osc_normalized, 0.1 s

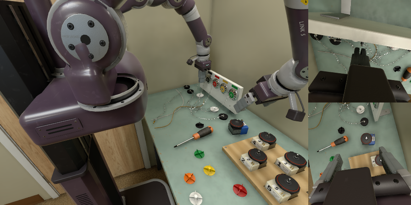R 494 -130 206, 3 55 -83, 100 -6 0, 94. L 537 275 124, 0 0 -100, 1 -100 0, 3. Base. Camera 92 -475 528, 16 83 -53, 96 -25 -11

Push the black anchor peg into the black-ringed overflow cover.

[0.000, 0.000, 0.000, 0.000, 0.000, 0.000, -1.00, 0.002, -0.003, 0.000, 0.000, 0.000, 0.000, 1.00, 0.000, 0.000, 0.000]
